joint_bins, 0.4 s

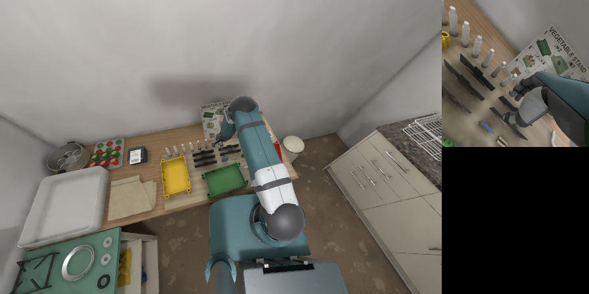R joints -12 68 92 -7 -3, 599 133 168, -17 -7 -98, 95 25 -19, 37, tips 15 21 124, 24 72 126, 7 73 125. Torso joints 962. Base. Head -4 58. Camera 9 169 1080, 53 -3 -84, -6 -100 0

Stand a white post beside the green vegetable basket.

122 157 67 132 135 99 128 128 128 128 128 128 128 128 128 128 128 128 128 128 128
